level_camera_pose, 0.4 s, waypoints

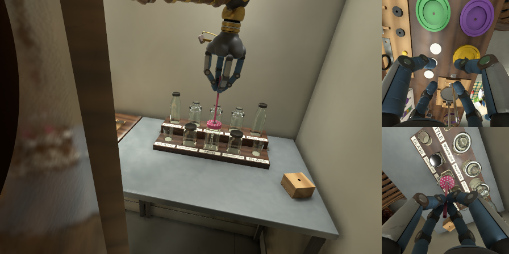R 118 215 732, -5 100 -1, 100 5 8, 4, tips 0 -11 179, 17 0 179, 0 12 177, -17 0 179. L -497 326 710, 0 100 0, 65 0 -76, 59, tips 0 39 179, 40 0 179, 0 -39 179, -39 0 179. Base. Camera 493, 3 47 88, 100 -7 0
R529554433495600499600505508004t500500500i500500500m500500500r500500500 L376581428500600500565500424059t500500500i500500500m500500500r500500500 B500500500

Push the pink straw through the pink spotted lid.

R529566433495600500600505508000t500502499m500497498
